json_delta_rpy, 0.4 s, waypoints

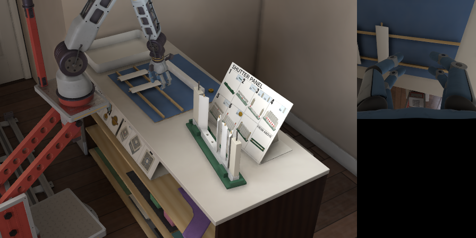R 655 -80 127, 15 13 -98, 2 -99 -13, 54, tips 18 -35 147, 18 35 147, -18 35 147, -18 -34 147. Base. Camera -585 -1760 1404, 51 63 -58, 78 -63 0

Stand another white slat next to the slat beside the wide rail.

{"arm": {"position": {"x": 27.3, "y": 149.5, "z": -45.7}, "rotation": {"roll": -7.5, "pitch": 8.2, "yaw": -6.8}, "index": {"index_x": 0.0, "index_y": -0.5, "index_z": 0.0}, "middle": {"middle_x": 0.0, "middle_y": -0.1, "middle_z": 0.1}, "ring": {"ring_x": 0.0, "ring_y": -1.2, "ring_z": 0.0}}, "base": {"forward": 0.0, "left": -0.1, "turn_left": 0.0}}
